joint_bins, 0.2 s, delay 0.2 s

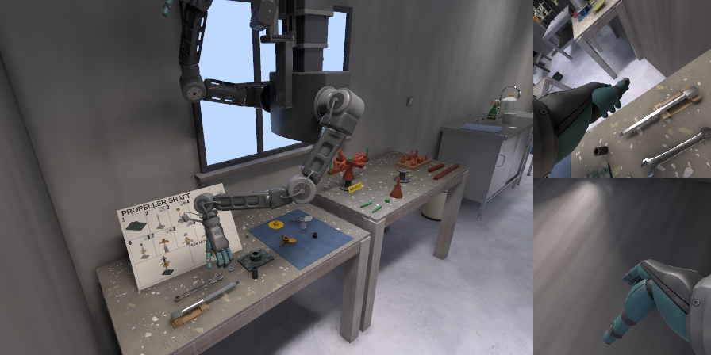R joints 97 12 -34 92 35 -76 37, 567 4 1035, 71 42 -57, 55 18 81, 96, tips 15 -12 123, 21 106 124, 4 106 125, -13 107 122. L joints 27 -3 -42 65 -4 -103 127, 503 62 164, 0 -21 -98, 0 -98 21, 0, tips 64 -96 79, 23 -80 104, 4 -84 111, -13 -78 106. Torso joints 588. Base. Camera 870 896 851, -55 -75 -37, -80 60 -3

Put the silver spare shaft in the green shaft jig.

128 128 128 127 128 128 128 255 128 128 128 128 128 128 128 128 128 128 128 128 129 128 128 127 128 128 128 0 128 128 128 128 128 128 128 128 128 128 128 128 128 130 128 128
